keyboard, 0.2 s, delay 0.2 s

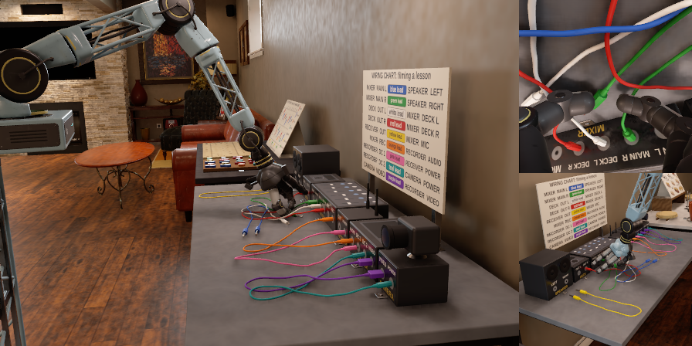R 89 454 1556, 44 90 -3, 32 -12 94, 24, tips 0 -24 157, 30 125 156, 0 23 160, -30 125 157. Camera 469, -1 20 98, 100 3 0

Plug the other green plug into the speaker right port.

> thumb 0 -1 1
